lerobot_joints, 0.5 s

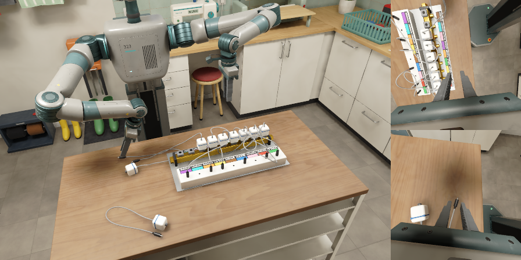R joints 84 25 -111 123 80 -98 16, 425 -180 43, -4 -43 -90, -100 8 1, 28. L joints 124 68 -118 133 -79 85 -29, 431 348 242, 1 0 -100, -100 0 -1, 28. Torso joints 769. Base. Camera 1502 -71 949, -77 18 -62, 27 96 -5
{"right_j1.pos": 84.4, "right_j2.pos": 24.6, "right_j3.pos": -111.2, "right_j4.pos": 123.1, "right_j5.pos": 79.8, "right_j6.pos": -97.7, "right_j7.pos": 16.2, "right_grip.pos": 22, "left_j1.pos": 123.7, "left_j2.pos": 67.8, "left_j3.pos": -117.6, "left_j4.pos": 132.5, "left_j5.pos": -78.8, "left_j6.pos": 84.7, "left_j7.pos": -29.1, "left_grip.pos": 22, "t1.pos": 768.9, "forward.pos": 0.0, "left.pos": 0.0, "turn_left.pos": 0.0}

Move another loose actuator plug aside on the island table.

{"right_j1.pos": 89.1, "right_j2.pos": 13.0, "right_j3.pos": -111.8, "right_j4.pos": 114.7, "right_j5.pos": 84.0, "right_j6.pos": -96.8, "right_j7.pos": 10.0, "right_grip.pos": 22, "left_j1.pos": 123.5, "left_j2.pos": 67.7, "left_j3.pos": -117.6, "left_j4.pos": 132.6, "left_j5.pos": -79.0, "left_j6.pos": 84.6, "left_j7.pos": -28.9, "left_grip.pos": 22, "t1.pos": 770.5, "forward.pos": 0.0, "left.pos": 0.0, "turn_left.pos": 0.0}
